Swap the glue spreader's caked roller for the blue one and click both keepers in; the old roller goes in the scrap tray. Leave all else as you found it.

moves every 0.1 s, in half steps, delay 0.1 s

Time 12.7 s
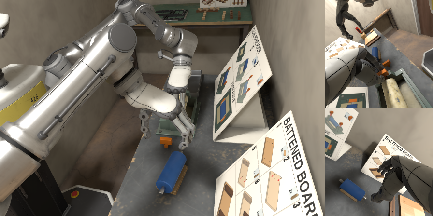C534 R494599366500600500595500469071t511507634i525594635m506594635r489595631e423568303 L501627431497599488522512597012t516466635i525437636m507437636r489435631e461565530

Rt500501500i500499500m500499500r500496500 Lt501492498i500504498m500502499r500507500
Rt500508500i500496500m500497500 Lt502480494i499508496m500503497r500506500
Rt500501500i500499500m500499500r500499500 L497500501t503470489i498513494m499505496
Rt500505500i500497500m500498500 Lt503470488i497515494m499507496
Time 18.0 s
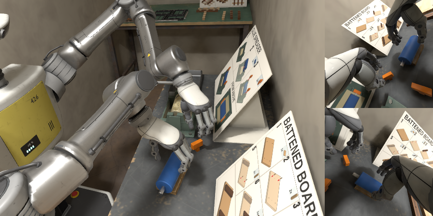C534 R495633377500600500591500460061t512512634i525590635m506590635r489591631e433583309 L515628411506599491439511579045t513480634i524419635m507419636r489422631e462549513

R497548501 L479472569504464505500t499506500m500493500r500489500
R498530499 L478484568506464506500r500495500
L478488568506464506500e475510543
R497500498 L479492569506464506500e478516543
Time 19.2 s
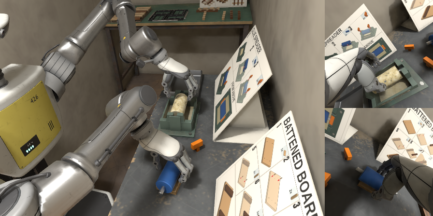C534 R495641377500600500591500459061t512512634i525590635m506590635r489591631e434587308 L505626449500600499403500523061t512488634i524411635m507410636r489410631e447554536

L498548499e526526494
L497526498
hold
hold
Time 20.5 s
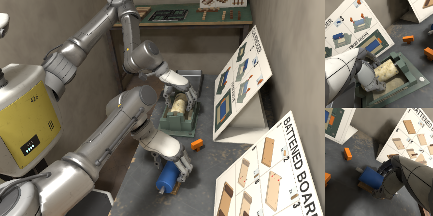C534 R495641377500600500591500459051t513517634i525585635m506584635r489585631e434587308 L505637449500600500403500522051t513484634i524416636m507416636r489415631e451558536

Ri500495500m500499500r500495500 Li500505500m500505500r500505500
Rt500501500i500499500m500499500r500494500 Li500505500m500506500r500505500
Rt501512498i500494499m500496499r500498500 Lt500498500i500501500m500501500r500505500
Rt502523496i499488498m500493498r500497499 Lt501487499i500506499m500504499r500502500
Rt502529493i499485497m500491498r500496499 Lt502475495i499511497m500506497r500503499
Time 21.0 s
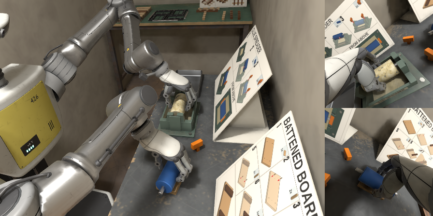C534 R495641377500600500591500459046t514520634i525582635m506582636r489582632e434587308 L505637449500600500403500522048t513485634i525421636m507421636r489421632e452558536

Rt502527494i499485497 Lt502470493i499516496m499509497r500505499
Rt502528492i499483496m500489497 Lt502471493
Rt502528492 Lt502470493i499517496m499511497r500505499
R498496499t502528493 L497494498t502471493m500511497
R497480501t502528493 L497476498t502471493
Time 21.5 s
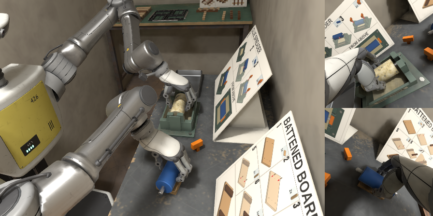C534 R495641377500600500591500459044t514521634i525581635m507582635r489582631e434587308 L505637449500600500403500522044t513482634i525422635m506421635r489421631e451558536

R498460503t502529493 L497452498t502470493
R500438525498498499500t502529493i498484497 L496430502t502470493
R503428555497496501500t502529493 L497420505t502470493
R508434583497494501500t502529493 L503434532t502470492
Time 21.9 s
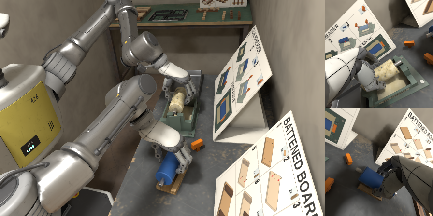C534 R495633380500600500592500460044t514521634i525581635m507581635r489581631e434583310 L505627449500600500403500522044t513482634i525422635m507422635r489421631e449556537

R511452594497492501500t502529493e539480582 L509462565t502470492
R512466601498492499500t502529492 L513486595t502470492
R512472604500492500500t502529492 L514496609t502470493
R511472603500492500500t502529492 L514498614t502470493
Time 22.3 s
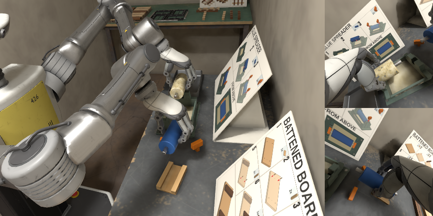C534 R498624401499600498594500465044t514521634i525581635m507581635r489581631e442577327 L508621464500600500403500522044t513482634i525422635m507422635r489421631e439560546

R509474602498492499500t502529493 L514498614t502470493
R511476603498492499500t502529493 L515500612t502470493
R512478604498492499500t502529492 L516504613t502470493
R512480604498490499500t502529492m499490498 L516516610t502470493
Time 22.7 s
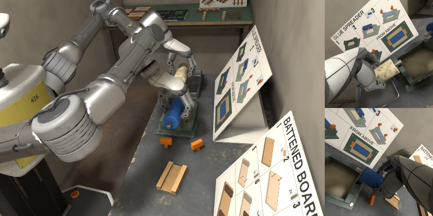C534 R501620423498600496595501470044t514521634i525581635m507581635r489581631e447573347 L511622489500600499403500523044t513482634i525422635m507422635r489421631e425571558

R511484603499490497500t502529492e506502602 L513530602503502499500t502470493m500510497e458538522
R510500595501492498500t502529492 L509542574t502470493e470524515
R510522584501494498500t502529492 L503544539501500498500t502470493
R507536557501496498500t502529492 L499534513t502470493
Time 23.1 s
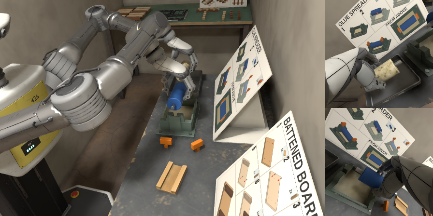C534 R504619444498600495597501476044t514521634i524581635m506581636r489581631e448573369 L514630508500600500403500524044t513482634i525422635m507422635r489421631e416579564

R501542526t502529492 Lt502470493
R498530503t502529492m500490497 Lt502470493
R498510496501498498500t502529492 Lt501470493
Rt502529492 Lt501470493
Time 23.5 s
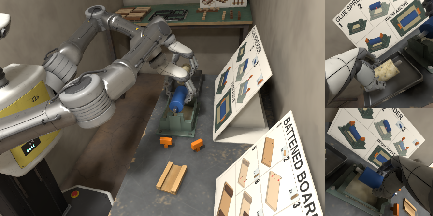C534 R505627450498600495597500477044t514521634i524581635m506581636r489581631e448577376 L515633509500600500403500523044t513482634i525422635m507422635r489421631e415579564

Rt502529492 Lt501470493
Rt501529492 Lt501470493
Rt501529492 Lt501470493
Rt501529492 Lt501470493
Rt501529492 Lt501470493
Rt501529492 Lt501470493
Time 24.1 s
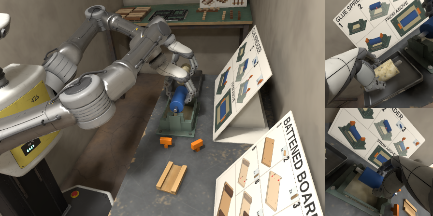C534 R505627450499600495598500478044t514521634i524581635m506581636r489581631e449577376 L515633509500600500403500523044t513482634i525422635m507422635r489421631e415579564

Rt501529492 Lt501470493
Rt501529492 Lt501470493
R495494497t501529492 L497494498t501470493
Rt501529492 Lt501470493
Rt501529492 Lt501470493
Rt501529492 L497494498t501470493m499509498
Rt501529492 Lt501470493
R496498500t501529492 L497500498t501470493
R496506500501502498500t501529492 L500520496503498499500t501470493
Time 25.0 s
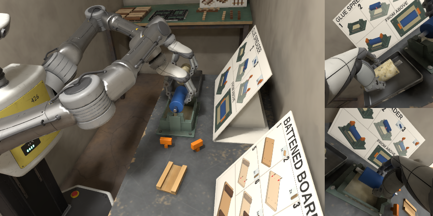C534 R505627450499600495598500478044t514521634i524581635m506581636r489581631e449577376 L515633509500600500403500523044t513482634i525422635m507422636r489421631e415579564

R495512501t501529492 L501540494t501470493m500510497
R496514502t501529492 L501544494t501470493
R496512502t500529492 L499534497t501470493
R496508502503500499500t500529492 L497516498t501470493
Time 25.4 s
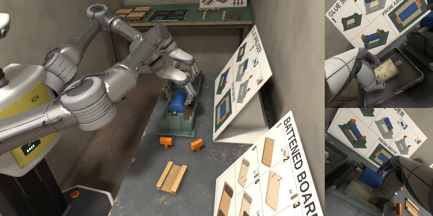C534 R505630450499600495597500477044t514521634i524581635m506581636r489581631e449579376 L515642508500600501403500522044t513482634i525422635m507422636r489421631e417578563

R496508500t500529492 Lt501470493
R497510498504500500500t500529492 L496496500t501470493
R498514496505500499500t500529492 Lt501470493
R496516495505502499500t500529492 Lt501470493
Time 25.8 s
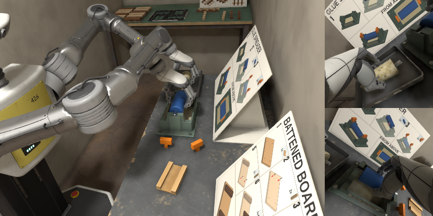C534 R505633451499600498597500477044t514521634i524581635m506581636r489581631e449581375 L515643508500600501403500522044t513482634i525422635m507422636r489421631e417578563

R495514497505502499500t500529492 Lt501470493i498516496
R497506498t500529492 Lt501470493
Rt500529492 Lt501470493
Rt500529492 Lt501470493
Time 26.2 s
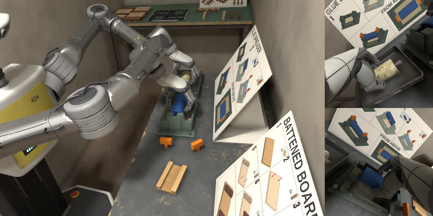C534 R505636451500600501597500476044t514521634i525581635m506581636r489581631e450583373 L515643508500600501403500522044t513482634i525422635m507422636r489421631e417578563

Rt500529492 Lt501470493
Rt500529492 Lt501470493
Rt500529492 Lt501470493
R497498498t499519496i500489498m500494499r500497499 L497498498t500480496i499511498m500506498r500503499
Rt500505500i500497500m500498500r500499500 L498500499t500495500i500503500m500502500r500501500
R497500498t500499500i500501500m500501500r500501500 Lt500501500i500499500m500499500r500499500
hold
Ri500501500m500501500r500501500 Li500499500m500499500r500499500
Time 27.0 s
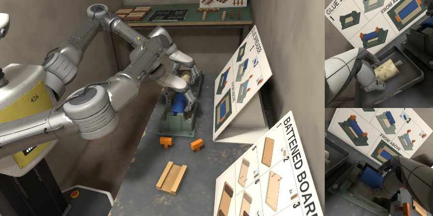C534 R505636451500600501597500476047t513519634i525582636m506583636r489582631e450583373 L515643508500600501403500522047t513484634i525421635m507421636r489421631e417578563

Rt500499500i500501500m500501500r500501500 Lt500501500i500499500m500499500r500499500
R498494499t499497500i500503500m500504500r500504500 L497494498t500503500i500496500m500496500r500496500
R498482499t499492500i500508500m500507500r500507500 L497480498t499506500i500492500m500491500r500492500
R497464498r500507500 L497460498i500491500m500491500r500491500
R497444498t499496500i500503500r500504500 L498436496t500502500
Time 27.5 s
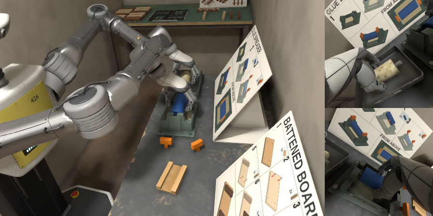C534 R505635451500600501597500476055t513515634i525586636m506587636r489586632e450582374 L515642508500600501403500522055t512487634i525416635m507416636r489416631e417578563

R494434490 L497424480500504500500t500499500
R487440463 L497434448501512498500
R479454435t500501500e499484437 L499452417499518497500m499500500
R476464413m500499500e499490417 L500470394499522497500
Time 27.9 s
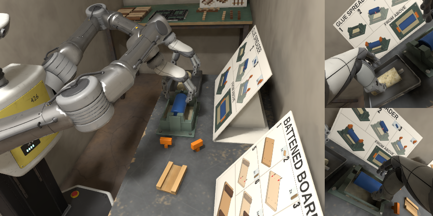C534 R504624448500600501597500476062t512511634i525590636m506590636r489590631e449576370 L515629503501600501403501526062t512489634i525410635m507410636r489410631e418577562

R471470401e494490405 L499484389498526499500
R471472398e489492402 L497490388497526498500
R469474397 L497490388495526497500
R469474397 L499490389495526497500
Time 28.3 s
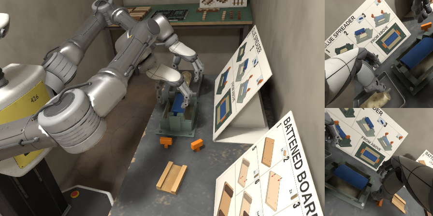C534 R499617428501600501597499476061t512512634i525589636m506589636r489590631e447573350 L516625481503600500409502542062t512488634i525410635m506410636r489410631e429569556

R469472397 L499492389496526495500
R469472397 L499492389496526495500
R469474397 L499492389495526497500e561468441
R469474397497500501500 L499492389497524498500e561468433
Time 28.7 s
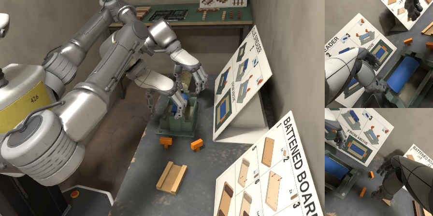C534 R493611407501600501597499476061t512512634i525589636m506589636r489590631e441571330 L516623457505600497419506559062t512488634i525410635m506410636r489410631e442563546

R471476405 L498492386498524496500e560472431
R478480425 L500492387496526495500e559480428
R485486450 L501496390495526497500e558484427
R492492474 L501504390495526497500e558490423
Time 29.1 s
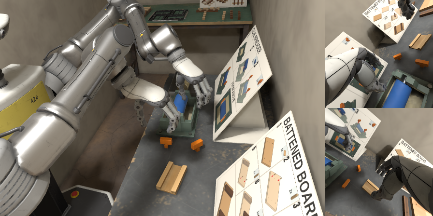C534 R487607388501600501597499476061t512512634i525589636m506589636r489590631e432570313 L516622433506600495432508572062t512488634i525410635m506410636r489410631e454557532

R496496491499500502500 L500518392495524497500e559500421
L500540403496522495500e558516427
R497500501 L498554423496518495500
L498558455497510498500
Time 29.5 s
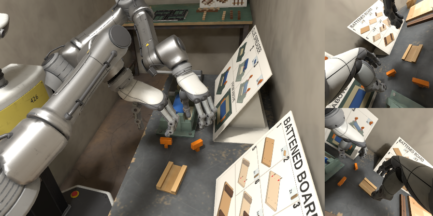C534 R486606385500600500597500476061t512512634i525589636m506589636r489590631e430570311 L516627411506599491446510583062t512488634i525410635m506410636r489410631e466556516

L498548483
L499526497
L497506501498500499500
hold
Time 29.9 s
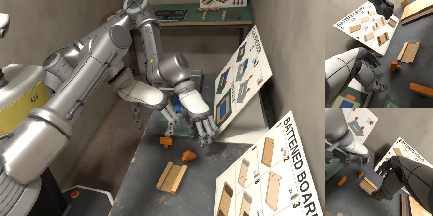C534 R486606385500600500597500476061t512512634i525589636m506589636r489590631e430570311 L516636404506599490450512586062t512488634i525410635m506410636r489410631e472562511

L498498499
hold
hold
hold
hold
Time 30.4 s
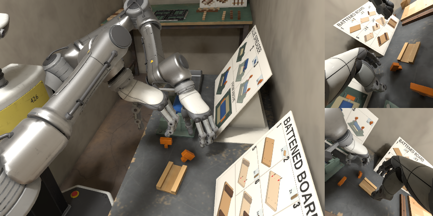C534 R486606385500600500597500476061t512512634i525589636m506589636r489590631e430570311 L516636404506599490450512586062t512488634i525410635m506410636r489410631e472563512

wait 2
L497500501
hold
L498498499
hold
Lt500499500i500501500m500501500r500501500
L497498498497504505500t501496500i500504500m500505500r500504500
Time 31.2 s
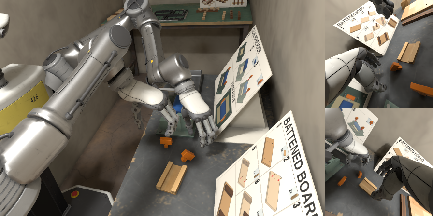C534 R486606385500600500597500476061t512512634i525589636m506589636r489590631e430570311 L516636405506599490450512586062t512488634i525410635m506410636r489410631e472563512

L494496494496506511500t501493500i500508500m500508500r500508500
L494492490494510519500t502490500i500510500m500510499r500510500
L495490485491514527500t502489500i500511500m500511499r500511500
L492488482489514531500t502490500i500505500m500506500r500505500
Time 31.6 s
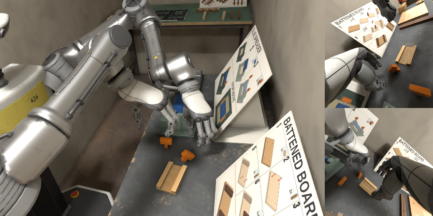C534 R486606385500600500597500476061t512512634i525589636m506589636r489590631e430570311 L516636403495599486454511588044t514480634i525419635m506420635r489419631e471560509

L489492480488516533500t500497500i500505500m500505500r500505500
L489494482487516534500t500497500
L489494482487516534500t500497499i500504499
L489496482487516534500t500501500i500501500
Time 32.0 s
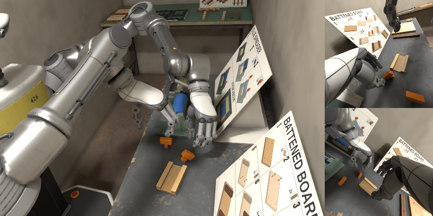C534 R487606385500600500597500476061t512512634i525589636m506589636r489590631e430570311 L513634399470593479461508592031t515474634i525426635m506426635r489425631e476569508

L489500482488516533500t500499500
L490506485491514527500t500492498i499504499m500502499
L493512492494510519500t500501500i500499500m501500500
L496510495t500501500i500499500
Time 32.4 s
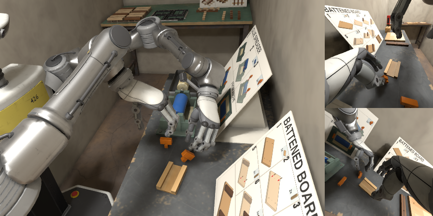C534 R487606385500600500597500476061t512512634i525589636m506589636r489590631e430570311 L510634396449583477470508595025t515469633i524429635m506427635r489426631e481582504

Lt499504501m500499501
hold
L497498501500500500500
hold
hold
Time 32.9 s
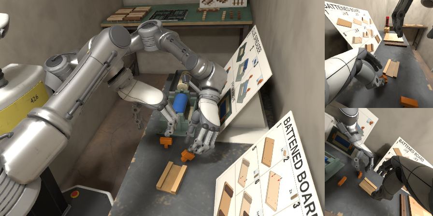C534 R486606385500600500597500476061t512512634i525589636m506589636r489590631e430570311 L510635395447581477471508595030t515473634i525427635m506426636r489426631e482585503

hold
L497520498499500502500
L495540497497500501500
L497544498e507526492
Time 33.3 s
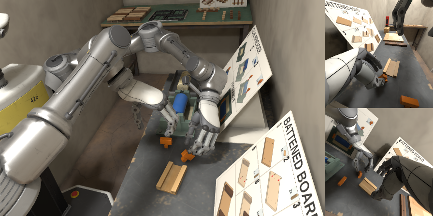C534 R486606385500600500597500476061t512512634i525589636m506589636r489590631e430570311 L510638395446581476471509595030t515473634i525427635m506426636r489426631e482586503

L498534499
L497518498
L496506500
hold
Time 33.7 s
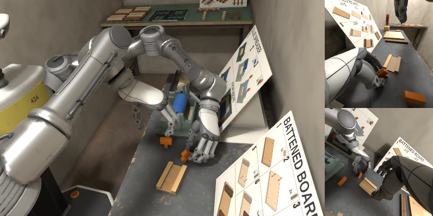C534 R486606385500600500597500476061t512512634i525589636m506589636r489590631e430570311 L510645395446581475471510595030t515473634i525427635m506426636r489426631e483590502

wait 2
Lt500497500i500502500m500504499r500503500
Lt501495500i500504500m500506499r500505500
Lm500505500r500505500
Lt501496500i500504500m500504500r500505500
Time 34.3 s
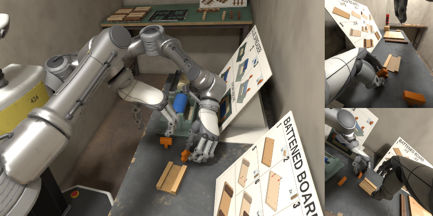C534 R486606385500600500597500476061t512512634i525589636m506589636r489590631e430570311 L510645395446581476471509595025t515470634i525428635m506429635r489428631e483589502

Lt500497500i500504500m500504500r500505500
Lt500497500i500504500m500505500r500505500
Lt500497500i500504500m500504500r500505500
Lt500497500i500504500m500504500r500505500
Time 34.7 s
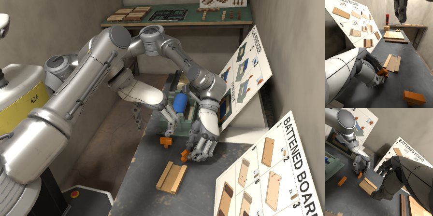C534 R486606385500600500597500476061t512512634i525589636m506589636r489590631e430570311 L510645395446581476471509595015t516466634i525433635m506435635r489435631e483589502

Lt501496500i500504500m500505500r500505500
Lt500501500i500505500m500499500r500505500
Lt500495499i500502499m500501499r500503500
L498498499t502484495i499507497m500504498r500501500
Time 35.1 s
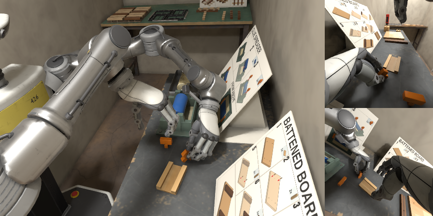C534 R486606385500600500597500476061t512512634i525589636m506589636r489590631e430570311 L510645395447581476471510595011t516465635i525437636m506437636r489441631e483589502

L497484501500502500500t503473490i498511495m500508497
L495460504499504497500t503473488i498514494m500509496
L492444518500506488500t503474489i497515494m499510496r500501500
L486440536500512475500t502475490e482462531
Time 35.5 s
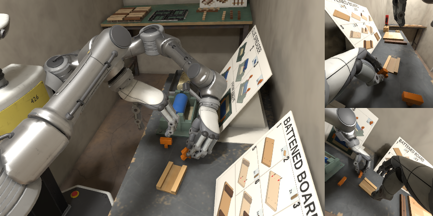C534 R487606385500600500597500476061t512512634i525589636m506589636r489590631e430570311 L510641395447581476472510596008t517462634i525437635m507437636r489442631e483588503

L482446547500516468500t502475490m499511495e477460540
L480454551501518466500t502475490e473464544
L479462553501518466500t502474490i499516494e472472546
L479468553501518466500t502474490m500510496e472480546
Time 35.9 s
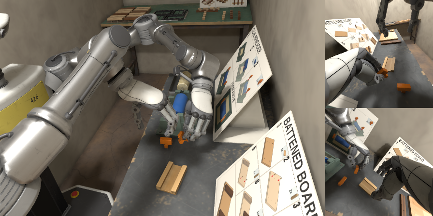C534 R486606385500600500597500476061t512512634i525589636m506589636r489590631e430570311 L508631405463591481484515598008t517462634i524437635m506437635r489443631e477579512

L479468553499520465500t502474490e469482547
L481470554499520465500t502474489
L479470553501518466500t502474489i497515494m499511495
L479470553501518466500t502474489
